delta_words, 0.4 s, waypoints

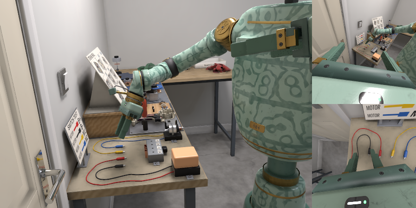R -150 397 885, -42 86 -30, -40 12 91, 38. L 167 60 438, -64 22 73, 77 13 63, 110. Base. Camera 533, -2 31 95, 100 5 0

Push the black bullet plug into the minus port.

R left 16 down 53 near 9 tipaway 10 cw 7 tipright 22 close 14 L right 0 B500500500
